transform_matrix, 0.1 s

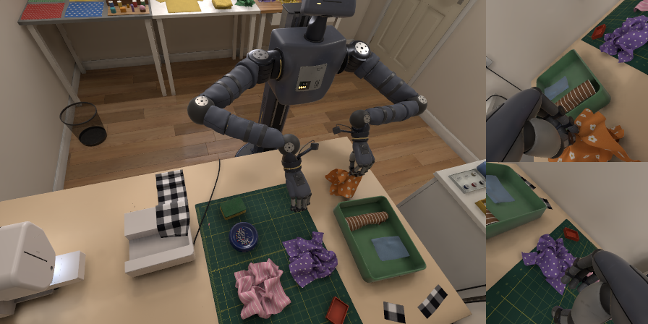R 566 -215 903, 9 0 -100, 99 15 8, 34, tips 15 22 125, 21 71 125, 4 72 125, -12 72 122, -27 74 109. L 496 78 878, 15 0 -99, -99 8 -15, 0, tips 13 -41 124, 22 -51 126, 3 -51 126, -13 -47 122, -28 -49 109. Base. Camera 874 -573 1677, -54 23 -81, 28 96 8
right matrix: -0.145 0.986 0.085 0.566 0.989 0.145 -0.003 -0.215 -0.015 0.084 -0.996 0.903; gripper: 0.034; thumb: 0.015 0.022 0.125; index: 0.021 0.071 0.125; middle: 0.004 0.072 0.125; ring: -0.012 0.072 0.122; little: -0.027 0.074 0.109
left matrix: -0.082 -0.986 0.146 0.496 -0.997 0.083 -0.003 0.078 -0.009 -0.145 -0.989 0.878; gripper: 0.000; thumb: 0.013 -0.041 0.124; index: 0.022 -0.051 0.126; middle: 0.003 -0.051 0.126; ring: -0.013 -0.047 0.122; little: -0.028 -0.049 0.109
base: 0.000 0.000 0.000

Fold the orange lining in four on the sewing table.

right matrix: -0.145 0.986 0.085 0.566 0.989 0.145 -0.003 -0.215 -0.016 0.084 -0.996 0.903; gripper: 0.035; index: 0.021 0.072 0.126; middle: 0.004 0.071 0.125; ring: -0.012 0.072 0.121; little: -0.028 0.074 0.109
left matrix: -0.081 -0.986 0.146 0.482 -0.997 0.081 -0.003 0.078 -0.009 -0.146 -0.989 0.868; thumb: 0.019 -0.069 0.110; index: 0.020 -0.035 0.119; middle: 0.005 -0.043 0.121; little: -0.028 -0.050 0.109
base: 0.000 0.000 0.001
